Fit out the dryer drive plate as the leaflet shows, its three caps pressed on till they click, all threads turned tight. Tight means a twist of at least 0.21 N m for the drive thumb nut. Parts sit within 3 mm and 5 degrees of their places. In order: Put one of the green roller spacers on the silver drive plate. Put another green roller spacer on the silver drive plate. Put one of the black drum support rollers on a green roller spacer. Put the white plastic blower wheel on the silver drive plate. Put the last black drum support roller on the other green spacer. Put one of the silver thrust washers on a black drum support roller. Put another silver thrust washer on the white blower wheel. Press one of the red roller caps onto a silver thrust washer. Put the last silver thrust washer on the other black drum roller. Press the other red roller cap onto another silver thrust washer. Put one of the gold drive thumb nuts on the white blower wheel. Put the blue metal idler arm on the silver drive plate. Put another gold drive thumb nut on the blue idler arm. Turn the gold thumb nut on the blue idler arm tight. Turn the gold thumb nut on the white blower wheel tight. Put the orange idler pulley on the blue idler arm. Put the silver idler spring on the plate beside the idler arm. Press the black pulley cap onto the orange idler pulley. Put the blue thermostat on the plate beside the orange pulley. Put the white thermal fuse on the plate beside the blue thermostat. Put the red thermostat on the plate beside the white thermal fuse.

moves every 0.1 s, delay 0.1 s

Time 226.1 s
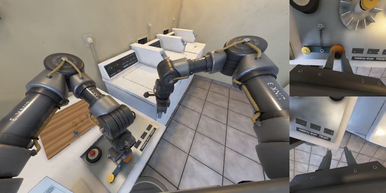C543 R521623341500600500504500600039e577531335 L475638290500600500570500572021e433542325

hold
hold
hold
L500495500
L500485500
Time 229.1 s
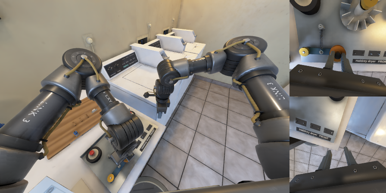C543 R521623341500600500504500600039e577532335 L475641290491599509569500572021e450538323

hold
L500504500
L500499500
L500498500
hold
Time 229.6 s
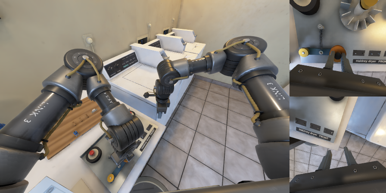C543 R521623341500600500504500600039e577532334 L475641290491599509570500572021e450538323

hold
hold
hold
L500500500
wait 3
L500500500500500500510
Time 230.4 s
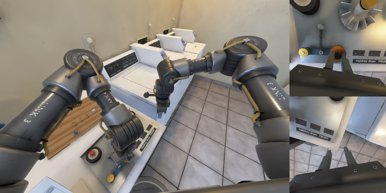C543 R521623341500600500504500600039e577532334 L475641290491599509570500572021e450538323

hold
hold
hold
L500495500500500500504
L499482500
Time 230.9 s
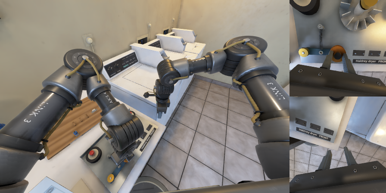C543 R521623341500600500504500600039e577532334 L475641290491599509570500572035e450538323

L491473505500499499500
L474476516499498499500
L456484526498497498500
L445494530498497498500
L440500529498497498500
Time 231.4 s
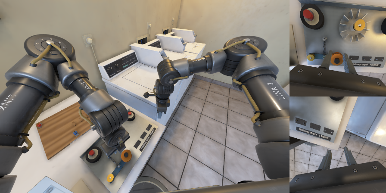C543 R520623341500600500504500600039e576532335 L466631295492599508568500573035e432529323

L440504526498497498500e410506479
L441505524498496498500
L442506523499496498500
L440507523499496498500
L439508521498497498500
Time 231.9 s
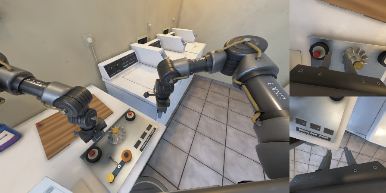C543 R521623341500600500504500600039e577531334 L437632308496600504564499577035e388532311

L439508520498497498500e446509458
L439509519498497498500e456508460
L441509519499497499500e461515462
L442509518e468519466
L447508516500499500500
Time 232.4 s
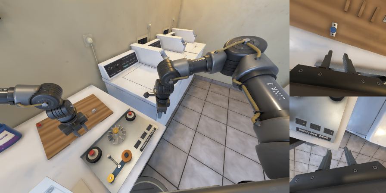C543 R521623341500600500504500600039e577531334 L404638319500600500559500581035e362538290

L459506512
L473504508
L489501504
L497500501
hold
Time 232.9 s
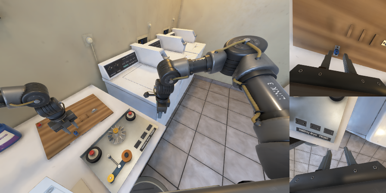C543 R521623341500600500504500600039e577531334 L389640323500600500558500581035e355542281

hold
L501506497500501500500
L502511495500502500500
L502513496
L501511498
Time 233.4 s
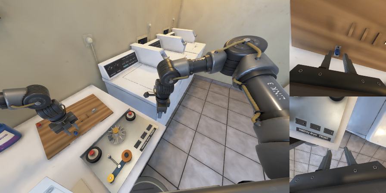C543 R521623341500600500504500600039e577531334 L389642322500600500559500580035e355544282

L500511499
L500509500
L500506500
hold
hold
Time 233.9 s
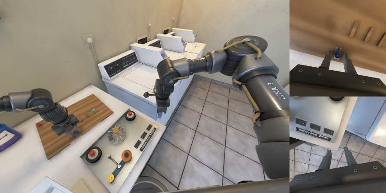C543 R521623341500600500504500600039e577531334 L389647322500600500560500580035e355546282

L500500500500500500477
hold
hold
hold
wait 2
L505488499500503500492
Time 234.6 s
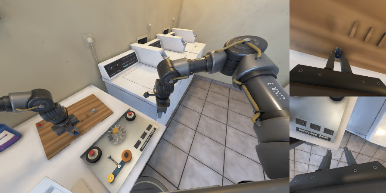C543 R521623341500600500504500600039e577531334 L389647322500600500560500580018e355547282

L514476498500508500500
L532469495500516500500
L550470492500523500500
L561474490499528500500
L565477490499529500500
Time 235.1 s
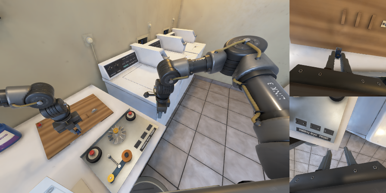C543 R521623341500600500504500600039e577531335 L400637320500600501574500567018e358541286

L565481490499529500500
L565482490500529499500e547481538
L566484489500528499500
L567485489500529499500
L567487489500529500500
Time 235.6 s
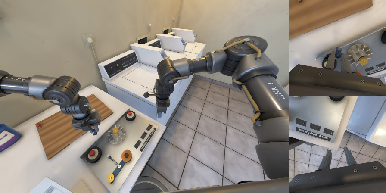C543 R521623341500600500504500600039e577531334 L432627315500600500597500523018e379532305

L567488490500529500500
L567490489499528500500e568488524
L567492489499528499500e569489518
L566494489500528499500
L563497490500526499500
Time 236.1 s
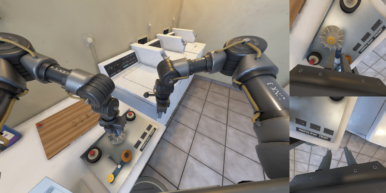C543 R521623341500600500504500600039e577531334 L466622310499600500597500474018e412526319

L551499491500521500500
L536500494500515500500
L518500497500508499500
hold
hold
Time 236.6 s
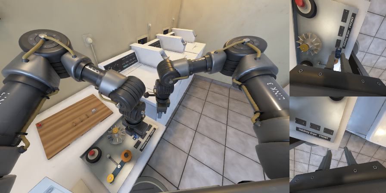C543 R521623341500600500504500600039e576532334 L487621307499600500584500445018e435526321

hold
hold
L500512501
L500526501
L499538500501500500500
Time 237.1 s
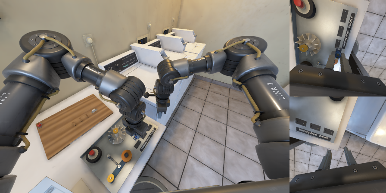C543 R521623341500600500504500600039e577532334 L488622307500600500583500444018e435527322

L498542500
L499541500e506531505
L499536500
L500525500500501500500
L500515500
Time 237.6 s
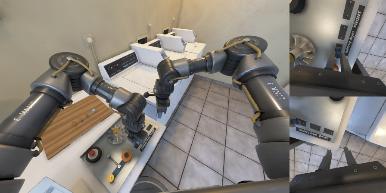C543 R521623341500600500504500600039e577531334 L488641307500600500583500444018e438542325

L500509500
L500506500
L500506500
L500508500
L500509500
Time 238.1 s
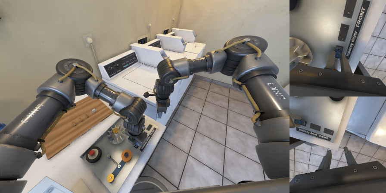C543 R521623341500600500504500600039e577531335 L488646307500600500583500444018e438546325

hold
hold
hold
L500498499
L500488499
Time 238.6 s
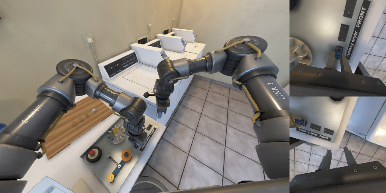C543 R521623341500600500504500600039e577531335 L488646308500600500583500444018e438547325

L500478500
L500473500
L500473499
L500473499
L500474500
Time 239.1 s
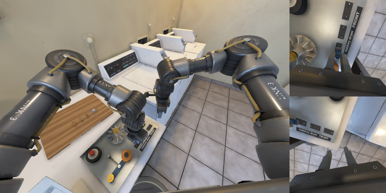C543 R521623341500600500504500600039e577531335 L488636307500600500583500444018e437539324

L500474501
L500476500
L500479499
L500487499
hold
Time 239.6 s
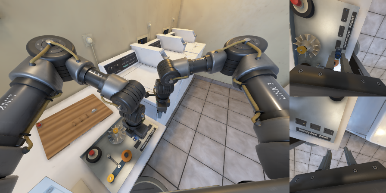C543 R521623341500600500504500600039e577531334 L488624307500600500583500444018e435529322

hold
hold
L500500500
L500502500
L500511499e505506501
L500524499
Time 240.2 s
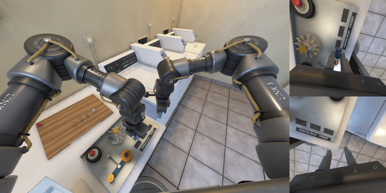C543 R521623341500600500504500600039e577531334 L488624307500600500583500444018e435528322

L500535500
L501541500500499500500
L501538500
L500532499
L500522499
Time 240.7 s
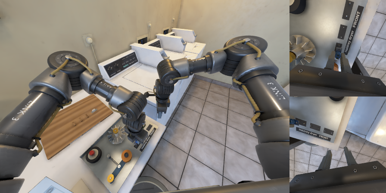C543 R521623341500600500504500600039e577531334 L488640307500600500583500444018e438541324

L500514500
L500507500
L500506500
L500506500
L500506500
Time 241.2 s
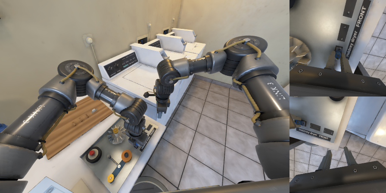C543 R521623341500600500504500600039e577531334 L488647307500600500583500444018e439548325

L500504500
hold
hold
L500501500500500500510
hold
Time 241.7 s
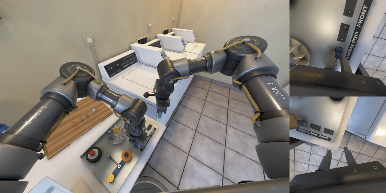C543 R521623341500600500504500600039e577531334 L488649307500600500583500444018e439549325

hold
hold
L499492500
L499479500
L491465506
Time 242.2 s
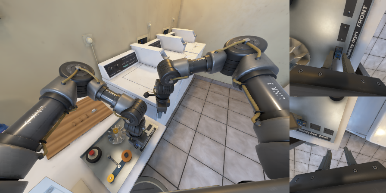C543 R521623341500600500504500600039e577531334 L488647307500600500583500444028e439549325

L479457515500501500503e470459496
L465458525500502500500
L454465532500502500500
L448477535500502500500
L445486538500502500500
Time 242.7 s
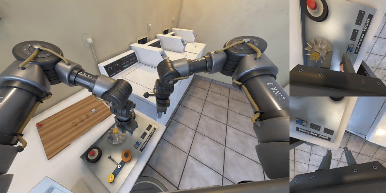C543 R521623341500600500504500600039e577532335 L473629317500600500582500443031e422532322

L445495539500502500500
L445500540500502500500e453497484
L444504540500502500500
L444507539500502500500
L444510539500502500500
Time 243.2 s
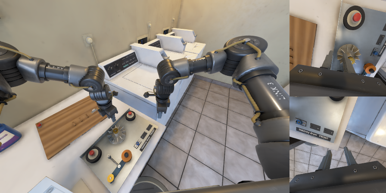C543 R521623341500600500504500600039e577531334 L448627335500600500580500440031e397530315

L445512539
L446514538501502501500
L446516539501502501500
L448517538501502500500
L449518537501502500500e498521503
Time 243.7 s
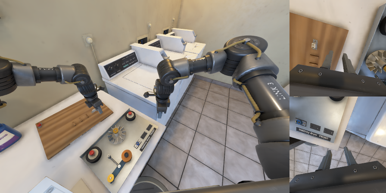C543 R521623341500600500504500600039e577531334 L418634356500600500578500437031e387535311

L455517532e504521506
L466514524500502501500e506518506
L480508515e504513504
L492503507
hold
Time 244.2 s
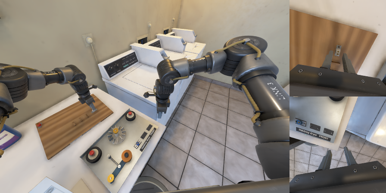C543 R521623341500600500504500600039e577531334 L401640367500600500576499435031e388544313

L501500500
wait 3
L501500500
hold
hold
L501505498500499500500
L502510496500498500500
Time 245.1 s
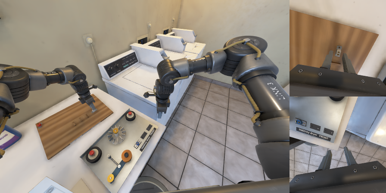C543 R521623341500600500504500600039e577532334 L400641368500600500576500435031e388545313

L501512497500498500500
L501511498
L500509500
L500508500
L500506500
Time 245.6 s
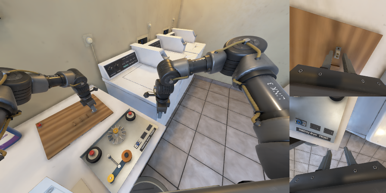C543 R521623341500600500504500600039e577532334 L401645367500600500578500437031e388548313

hold
hold
L500499500500500500478
hold
hold
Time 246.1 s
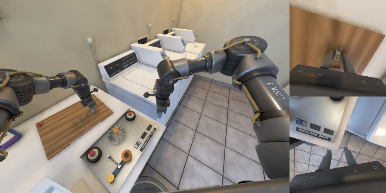C543 R521623341500600500504500600039e577532334 L401647367500600500578500437027e388549313

hold
hold
hold
R513500496e510490496 L504488498501500500490
R526499493e521488493 L510477495
R532499491e528489491 L526470487500499500500
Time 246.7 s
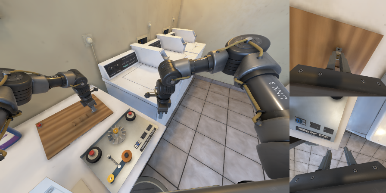C543 R524623340500600500504500600039e578531334 L402645366500600501577500437013e388548313

R528499492e525497493 L542474478499498500500
R519500496 L554479473
L556484472500498500500
L556488472
L556489472
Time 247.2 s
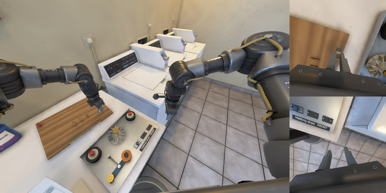C543 R533623338500600500504500600039e588528331 L424634356500600501579501439013e387540312

R499499499 L558490471499499499500
L559490470499498500500e529492512
L559491471499498500500e535492513
L559491471e542484512
L558491472500499500500e545484511
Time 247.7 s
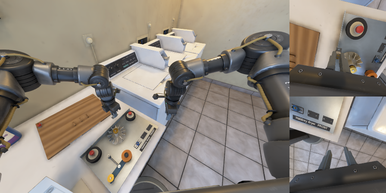C543 R533623338500600500504500600039e588528331 L453629342500600501581501441013e400537317

L557491471500498500500e546489510
L558491471e547493508
L558491471499498499500
L556490472
L552490474500499500500
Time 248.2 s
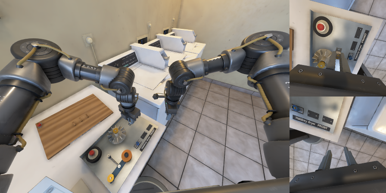C543 R533623338500600500504500600039e588528331 L482624328500600500582500443013e423531322

L541492479500499500500
L529494486e529492497
R500500500 L515496493e516491497
hold
hold
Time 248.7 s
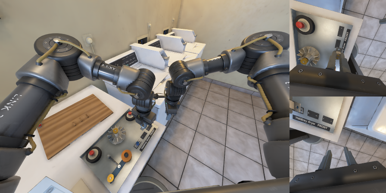C543 R533623338500600500504500600039e587528331 L497621320500600501583501444013e441528322

hold
hold
L500513500
L500526500
L499538500
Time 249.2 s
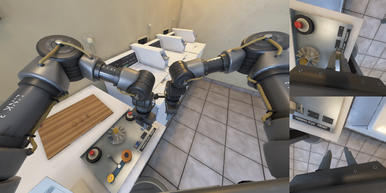C543 R533623338500600500504500600039e588528331 L497625320500600500583500444013e441529322

L499542501499499500500
L499541501
L500536501
L500525500
L500515499
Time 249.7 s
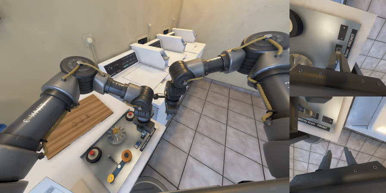C543 R533623338500600500504500600039e588528331 L497644321500600499583500445013e444544324

L500508500500500501500
L500507500
L500506500
L500506500
L500504500
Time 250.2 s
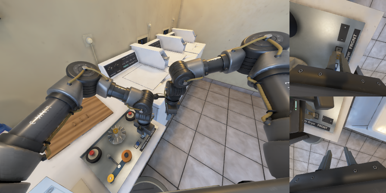C543 R533623338500600500504500600039e588528331 L497648321499600499583500445013e445548325

hold
hold
L499501500500500500510
hold
hold
hold
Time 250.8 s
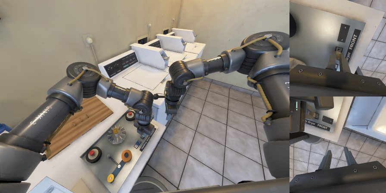C543 R533623338500600500504500600039e588528331 L497648321499600499583500445013e445549325

hold
hold
L500492500500500500512
L499479500
L487468501500497500500e482472500
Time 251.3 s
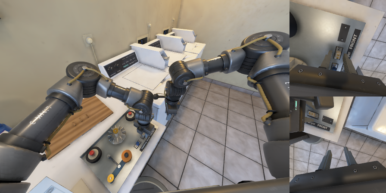C543 R533623338500600500504500600039e588528331 L497647321499600499583500445035e445549325

L467463503500492500500e464468499
L449465505500488500500e447470497
L439471506500487500500
L434479506500486500500
L434485506500486500500
